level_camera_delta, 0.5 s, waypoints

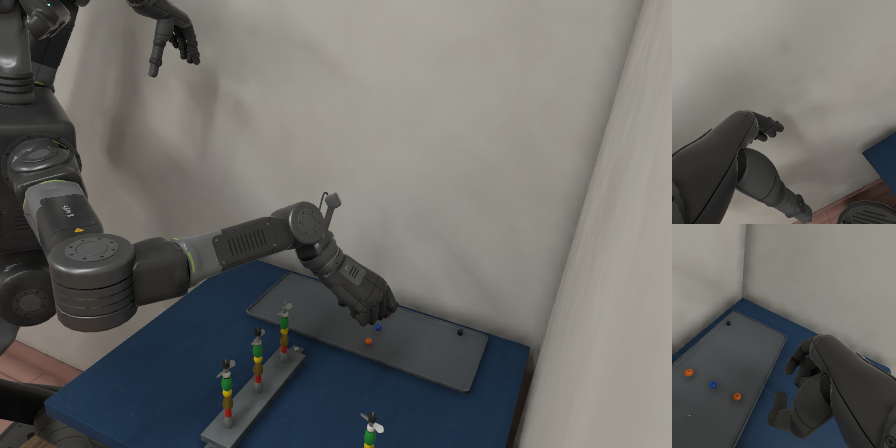R 87 573 783, 13 95 29, 92 -1 -40, 13, tips 17 27 107, 17 67 108, 7 43 74, -10 40 66, -21 39 59. L -301 224 1085, -5 99 9, -44 6 -90, 96, tips 15 12 123, 21 -106 124, 4 -106 125, -13 -107 122, -28 -104 102. Base. Camera 693, 3 45 89, 100 -6 0

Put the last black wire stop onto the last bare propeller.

R660575583513505492501t500500500i500500499m500500500r500500500l500500500 L501500501500500500500 B500500500
